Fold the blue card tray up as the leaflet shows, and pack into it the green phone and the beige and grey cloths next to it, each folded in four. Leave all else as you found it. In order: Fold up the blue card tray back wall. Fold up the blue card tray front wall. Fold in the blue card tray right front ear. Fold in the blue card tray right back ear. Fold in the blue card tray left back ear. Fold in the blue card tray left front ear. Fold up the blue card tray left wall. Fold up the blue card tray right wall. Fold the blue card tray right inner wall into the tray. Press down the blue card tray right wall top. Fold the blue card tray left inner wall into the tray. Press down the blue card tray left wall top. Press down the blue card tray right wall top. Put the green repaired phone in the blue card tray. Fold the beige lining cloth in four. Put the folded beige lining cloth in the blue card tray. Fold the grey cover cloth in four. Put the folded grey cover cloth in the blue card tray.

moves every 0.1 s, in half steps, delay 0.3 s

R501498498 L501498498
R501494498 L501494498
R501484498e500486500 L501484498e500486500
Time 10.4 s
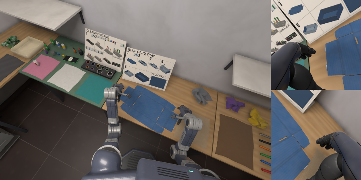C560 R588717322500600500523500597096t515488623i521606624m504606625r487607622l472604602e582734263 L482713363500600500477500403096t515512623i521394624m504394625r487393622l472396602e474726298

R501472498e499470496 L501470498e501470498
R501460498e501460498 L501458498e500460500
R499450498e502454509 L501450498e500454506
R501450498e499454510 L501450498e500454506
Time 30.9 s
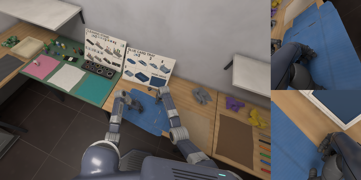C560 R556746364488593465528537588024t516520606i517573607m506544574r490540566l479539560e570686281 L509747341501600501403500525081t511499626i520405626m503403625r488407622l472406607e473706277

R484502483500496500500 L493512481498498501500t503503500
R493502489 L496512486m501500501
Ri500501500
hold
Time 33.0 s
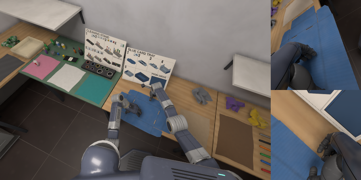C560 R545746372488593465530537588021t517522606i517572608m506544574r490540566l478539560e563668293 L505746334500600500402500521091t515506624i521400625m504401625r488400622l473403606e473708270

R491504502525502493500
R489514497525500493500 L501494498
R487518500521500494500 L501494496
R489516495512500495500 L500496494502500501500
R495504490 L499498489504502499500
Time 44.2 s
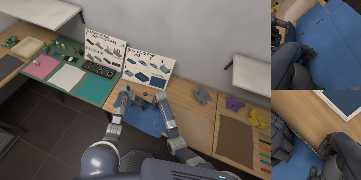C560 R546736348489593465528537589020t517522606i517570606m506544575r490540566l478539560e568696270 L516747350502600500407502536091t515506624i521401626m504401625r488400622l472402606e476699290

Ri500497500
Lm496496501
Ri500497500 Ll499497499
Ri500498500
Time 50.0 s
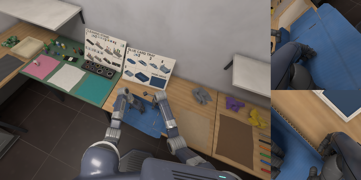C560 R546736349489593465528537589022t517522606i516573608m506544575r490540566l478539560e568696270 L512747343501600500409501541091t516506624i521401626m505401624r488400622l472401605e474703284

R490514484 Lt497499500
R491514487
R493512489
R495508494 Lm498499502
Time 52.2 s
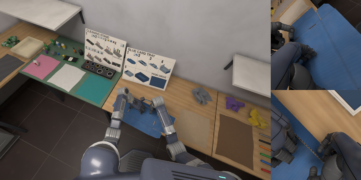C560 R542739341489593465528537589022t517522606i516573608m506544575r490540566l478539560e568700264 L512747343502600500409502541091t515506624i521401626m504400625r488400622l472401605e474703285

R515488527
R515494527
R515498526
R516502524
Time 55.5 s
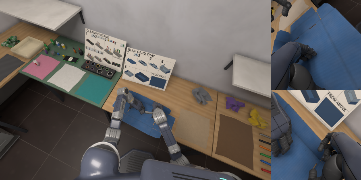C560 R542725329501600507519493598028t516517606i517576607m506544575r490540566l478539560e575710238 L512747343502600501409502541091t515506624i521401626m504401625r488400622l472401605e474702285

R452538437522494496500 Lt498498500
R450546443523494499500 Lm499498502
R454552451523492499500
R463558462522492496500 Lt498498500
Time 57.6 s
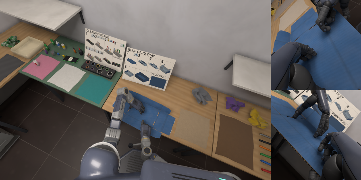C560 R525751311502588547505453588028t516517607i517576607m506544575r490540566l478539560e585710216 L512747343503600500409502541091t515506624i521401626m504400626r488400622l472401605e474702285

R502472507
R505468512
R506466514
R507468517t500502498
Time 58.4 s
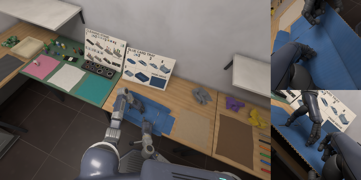C560 R526741314502588548505452588030t516515608i517576607m506544575r490540566l478539560e585710216 L512747343502600501409502541091t515506624i521401626m504400625r488400622l472401605e474702285

R516488530t498503497
R518494530
R516498530 Lt499497501m499499502
R515502527
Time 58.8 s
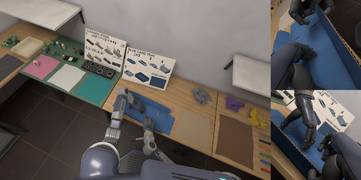C560 R529737318502588548505452588029t517517607i517576607m506544575r490540566l478539560e584710217 L512747343502600501409502541091t515506624i521401626m504400625r488400622l472401605e474702285

R514506523t498501498
R511508518
R510508516t497500499
R507508512t497499499
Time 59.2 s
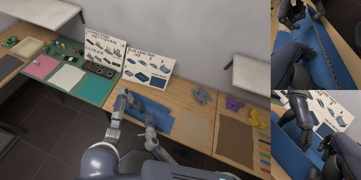C560 R532736324502588548505452588027t517519606i517576607m506544575r490540566l478539560e582711219 L512747343502600501409502541090t515506625i521401626m504400625r488400622l472401605e474702285

R505508510
Rt498498499
R505508506 Lt499497500
Rt499498499
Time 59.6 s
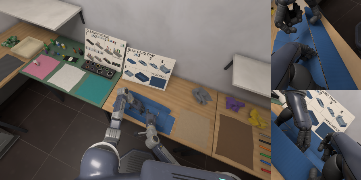C560 R533736326502588548505452588026t516519606i517576607m506544575r490540566l478539560e582711220 L512747343502600501409502541090t515506625i521401626m504400625r488400622l472401605e474702285

hold
Rt499498499 Lt499497500
hold
hold
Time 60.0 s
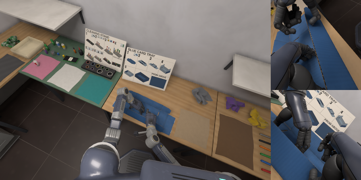C560 R533736327502588548505452588028t515518606i517576607m506544575r490540566l478539560e582711220 L512747343502600501409502541091t515506624i521401626m504400625r488400622l472401605e474702285

Rt499498499
R504510501
hold
Rt500499499 Lt499496501m499499503
hold
hold
Rt500498500
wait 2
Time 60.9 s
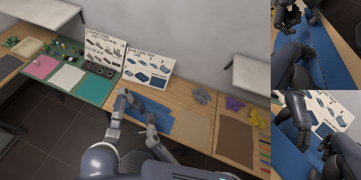C560 R533736327502588548505452588028t516517606i517576607m506544575r490540566l478539560e582711220 L512747343503600501409502541091t515506624i521401626m504400626r488400622l472401605e474702285

Lm499500501
hold
Lt500496501
Rt500500499
Lm500500502
hold
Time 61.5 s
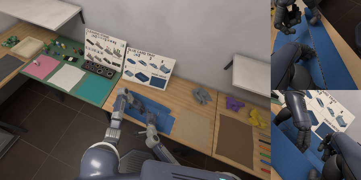C560 R533736327502588548505452588029t516516607i517576607m506544575r490540566l478539560e582711220 L512747343502600501409502541091t515506624i521401626m504400625r488400622l472401605e474702285

hold
hold
hold
hold
Lm499500502
hold
Rt499500499
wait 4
Rt499499500
hold
R499504496
R495502488 Lt499495502
R491500483
R487500479 Lm499500503
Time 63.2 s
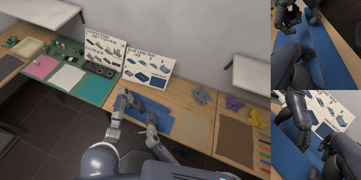C560 R533736327502588548505452588029t516517607i517576607m506544575r490540566l478539560e582711220 L512747343502600501409502541091t515506624i521401626m504400625r488400622l472401605e474702285

R486504477
R485506474
R486510477
R490512478t500500499 Lm499500502
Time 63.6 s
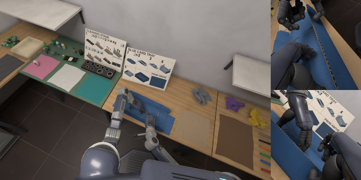C560 R531736323502588547505453588029t516516607i517576607m506544575r490540566l478539560e583711219 L512747343502600501409502541090t515505625i521401626m504400625r488400622l472401605e474702285

R504516478500496500500
R522518475500490500500t501500500 Lt499497500
R544518465500480500500
R559514455500472500500
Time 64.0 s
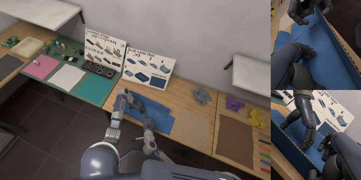C560 R528737317502588548505452588029t515517607i517576607m506544575r490540566l478539560e585710215 L512747343503600500409502541090t515505625i521401626m504400626r488400622l472401605e474702285

R570510454498468501500
R572506461500468500500e558458432 Lt499496500m499500501
R560502474502474501500
R542500486500482500500
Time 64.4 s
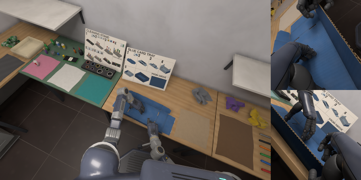C560 R539741308494588547490453588029t516517607i517576607m506544575r490540566l478539560e592703196 L512747343503600501409502541091t515506624i521401626m504400626r488400622l472401605e474702285

R523500494500492500500
hold
Lt499495501
hold
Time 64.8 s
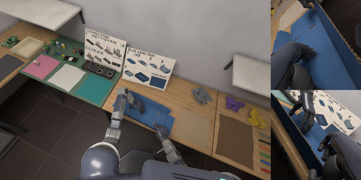C560 R550741302486588545475453584029t516517607i517576607m506544575r490540566l478539560e604697191 L512747343502600501409502541091t515507624i521401626m504400625r488400622l472401605e474703285

Lt499495502
Lt499494502m499500503
R499502504
R498502506
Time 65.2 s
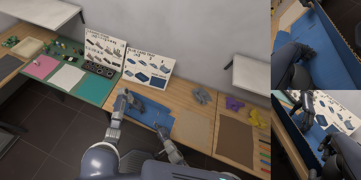C560 R550741302486588546475452584029t516517607i517576607m506544575r490540566l478539560e604697191 L512747343502600501409502541091t515507624i521401626m504400625r488400622l472401605e474703285

hold
hold
hold
R507496512500496500500
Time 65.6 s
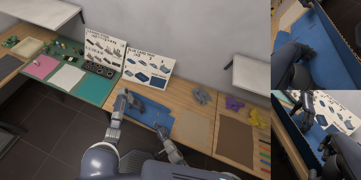C560 R550741302486588546475452584029t516517607i517576607m506544575r490540566l478539560e604697191 L512747343502600501409502541091t515506625i521401626m504400625r488400622l472401605e474703285

R511490524500490500500
R510488528498486499500
R510488528498484499500 Lt500495500m499500502
R508488530500482500500
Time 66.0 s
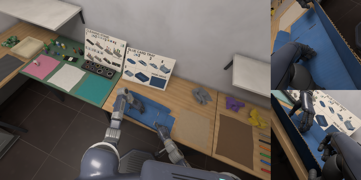C560 R551740304485588545473452584029t516517607i517576607m506544575r490540566l478539560e606697193 L512747343502600501409502541090t515506625i521401626m504400625r488400622l472401605e474703285

R503490532502482501500t499501500
R496490534500480500500
R492492533500480500500
R487492529502482501500
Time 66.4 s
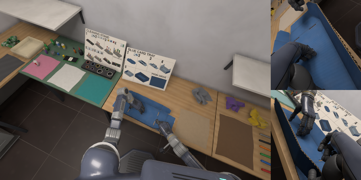C560 R553738310479588543462453580029t517516607i517576607m506544575r490540566l478539560e620695206 L512747343503600501409502541091t515506624i521401626m504400625r488400622l472401605e474703285

R487494523500486500500t499501499e517486549 Lt499494502
R485494521500488500500e497504524
R484496518501488498500e480520504
R481496515500488500500e468530495 Lt499494501
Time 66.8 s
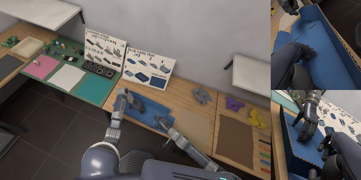C560 R550735316473588539451453573028t516517607i517576607m506544575r490540566l478539560e631689224 L512747343503600500409502541091t515506624i521401626m504400625r488400622l472401605e474703285

R479496513500486500500e462532493
R476496511500484500500e457534496
R472496510500484500500e451536496
R472498510500484500500e445538496
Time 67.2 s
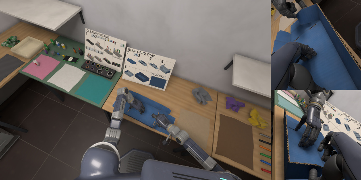C560 R546734319470588536444453568028t516518606i517576607m506544575r490540566l478539560e625694225 L512747343502600501409502541091t515506624i521401626m504400625r488400622l472401605e474703285

R475498507500486500500t500499500e443534495 Lm498500501
R477500506500488500500e447528495
R482502505500490500500e453524496
R487502502t501500500e464518495
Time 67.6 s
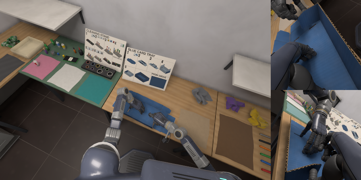C560 R540733321466588532436453561028t515518606i517576607m506544575r490540566l478539560e614702224 L512747343502600501409502541091t515506624i521401626m504400625r488400622l472401605e474703285

R491502503e473512494
Re484506497 Lm499500502
hold
Lm499500503
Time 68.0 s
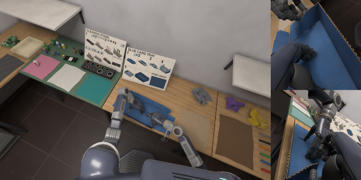C560 R537733321464588531434453558028t516517607i517576607m506544575r490540566l478539560e607705223 L512747343502600501409501541091t515506624i521401626m504400624r488400622l472401605e474703285

hold
hold
R504502499e498500493
R511502497500504500500e494502486
R524500497500512500500e494500471 Lt499494501
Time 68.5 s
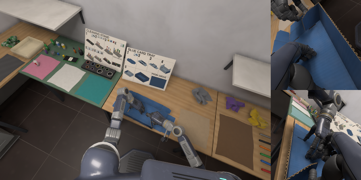C560 R537733321464588531434453558028t516517607i517576607m506544575r490540566l478539560e605706223 L512747343502600501409502541091t515506624i521401626m504400625r488400622l472401605e474703285

R535500494500518500500e499496462
R539504489500522500500e507492456
R536506484498522499500e513488456
R523496492497512497500 Lm499501502
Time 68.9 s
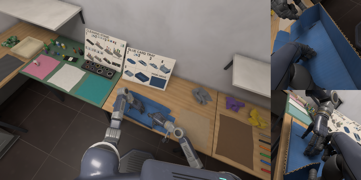C560 R541733320466588533437452562028t516517607i517576607m506544575r490540566l478539560e604706219 L512747343502600501409502541091t515506624i521401626m504400625r488400622l472401605e474703285

R511482505495498496500
R509470517492490493500
R516464522489486488500t499497502i499504502e421530541
R520476518488488490500t499496504i499505504e401530539
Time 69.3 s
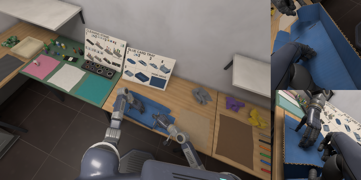C560 R548733318471589536444454569028t516517607i517576607m506544575r490540566l478539560e605704211 L512747343502600501409502541091t515506624i521401626m504400625r488400622l472401605e474703285

R520496510492494493500t499496504i499504504e396520527 Lt499493501
R521506506493496494500e359512531
R522502509493498494500e345498549 Lm498501502
R519496512495498494500e389488556
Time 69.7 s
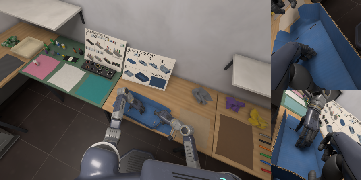C560 R552727321475593527435463567034t515513610i515581611m506544575r490540566l478539560e585711219 L512747343502600501409502541091t515506624i521401626m504400625r488400622l472401605e474703285

R533498514494496492500t500496507i500507511e425482567
R561498518490494491500t500491513i500506513e446478590
R580498526487494488500t499494510i500505507e470474608
R591498530488494486500t500490507i500505504e496470611
